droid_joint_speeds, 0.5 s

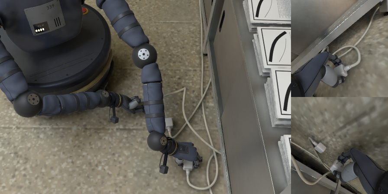R joints 58 -6 -121 74 165 15 89, 380 286 71, 20 98 7, -1 8 -100, 24, tips 19 27 124, 24 67 125, 5 64 125, -10 43 56, -22 41 51. L joints 65 10 -108 30 -137 64 -69, 693 294 22, 8 14 -99, -47 -87 -16, 32, tips 12 -21 124, 24 -67 126, 7 -69 125, -10 -43 56, -22 -41 51. Torso joints 8. Camera 1080 -137 1273, -50 29 -82, 48 88 2

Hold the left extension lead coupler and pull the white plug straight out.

[0.00, 0.00, 0.00, -0.01, 0.00, 0.00, 0.00, 0.91, -0.003, 0.000, 0.000, 0.000, 0.000, 0.000, 0.000, 0.000, 0.000, 0.000, 0.000, 0.000, 0.000, 0.000, 0.000, 0.00, 0.00, 0.00, 0.00, 0.00, 0.00, 0.00, 0.83, 0.001, 0.006, 0.006, 0.000, -0.003, 0.003, 0.000, -0.005, 0.002, 0.000, 0.000, 0.000, 0.000, 0.000, 0.000, 0.000]
